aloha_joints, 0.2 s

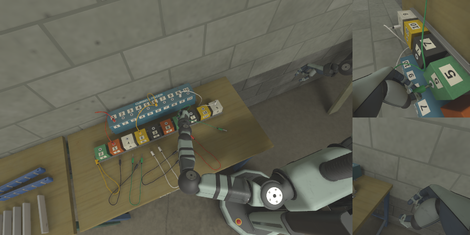R joints 159 17 -34 109 -45 -16 6, 505 -305 1074, 7 57 -82, 99 -14 -1, 15, tips 13 20 104, 12 59 106, 6 36 62, -8 34 55. L joints 112 65 45 95 6 8 -140, 624 368 918, 67 38 -64, -50 86 -2, 2, tips 13 -28 104, 13 -49 105, 5 -37 59, -8 -33 53. Torso joints 703. Base. Camera 113 517 1915, 45 -12 -89, -36 -93 -6
[1.951, 1.138, 0.793, 1.659, 0.110, 0.138, -2.441, 0.02, 0.013, -0.028, 0.104, 0.013, -0.049, 0.105, 0.005, -0.037, 0.059, -0.008, -0.033, 0.053, 2.780, 0.304, -0.602, 1.897, -0.785, -0.275, 0.102, 0.19, 0.013, 0.020, 0.104, 0.012, 0.059, 0.106, 0.006, 0.036, 0.062, -0.008, 0.034, 0.055, 0.703, 0.000, 0.000, 0.000]

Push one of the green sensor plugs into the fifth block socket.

[1.936, 1.130, 0.790, 1.653, 0.097, 0.142, -2.441, 0.00, 0.015, -0.049, 0.097, 0.017, -0.029, 0.097, 0.005, -0.037, 0.056, -0.008, -0.034, 0.051, 2.778, 0.304, -0.600, 1.895, -0.785, -0.274, 0.103, 0.19, 0.013, 0.019, 0.105, 0.012, 0.059, 0.105, 0.006, 0.036, 0.062, -0.008, 0.034, 0.055, 0.703, 0.000, 0.000, 0.000]
